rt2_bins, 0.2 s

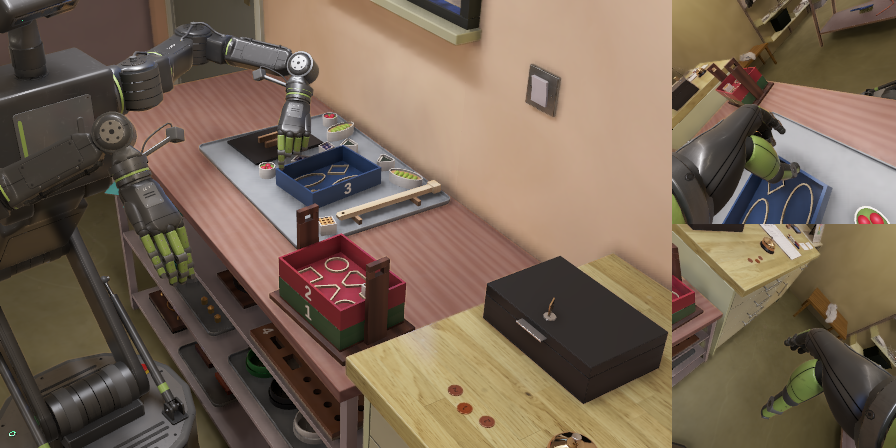R 559 -29 274, 0 0 -100, 100 0 0, 96, tips 15 -12 123, 21 106 124, 4 106 125, -13 107 122, -28 104 102. L 172 508 118, -3 -16 -99, -73 68 -9, 34, tips 15 -13 125, 15 -81 125, 6 -44 75, -10 -40 66, -21 -39 59. Base. Camera 1657 -608 1108, -64 55 -54, 65 76 0

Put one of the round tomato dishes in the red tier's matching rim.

0 128 128 128 128 128 128 0 128 128 128 128 128 128 128 128 128 128 128 128 128 128 128 94 139 115 118 132 141 165 128 128 128 128 128 128 128 128 128 128 128 128 128 128 128 128 128 128
